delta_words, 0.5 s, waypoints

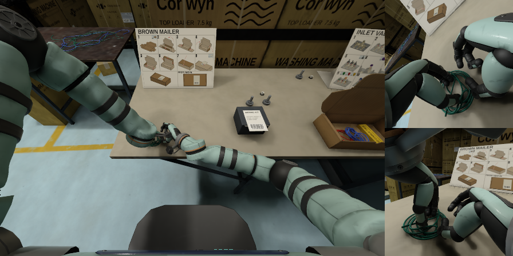R -138 512 346, -77 63 14, -8 -31 95, 9, tips 14 24 90, 15 54 92, 6 36 62. L -174 522 337, 0 100 0, 34 0 -94, 29, tips 13 -20 104, 18 -62 106, 4 -62 105. Base. Head 0 49. Camera 1414, 0 80 60, 100 0 0

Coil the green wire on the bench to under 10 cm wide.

R right 11 up 4 tipnear 1 tipright 1 open 2t499498500i500501500m500500500 L down 1 tipaway 0 open 12t500508501i500494500m500497501 B500500500
